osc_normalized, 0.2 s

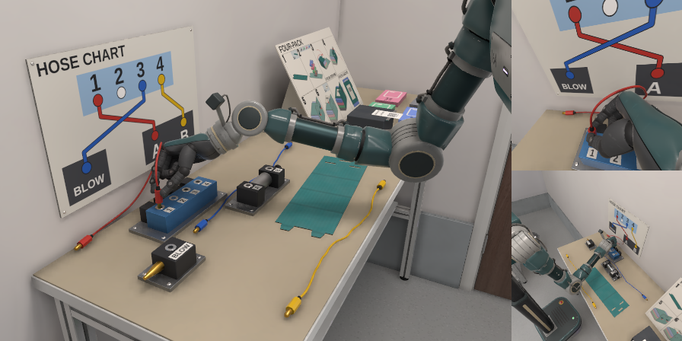R 631 -76 84, 23 69 -69, 96 -28 5, 2, tips 16 35 124, 16 58 126, 7 46 63, -10 43 56, -22 42 50. Base. Camera 231 612 488, 26 -87 -43, -96 -29 0

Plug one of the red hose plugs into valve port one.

[0.000, 0.003, 0.006, 0.000, 0.000, 0.000, 1.00, 0.007, 0.046, -0.032, 0.008, -0.044, -0.031, 0.000, 0.000, 0.000, 0.000, 0.000, 0.000, 0.000, 0.000, 0.000, 0.000, 0.000, 0.000]
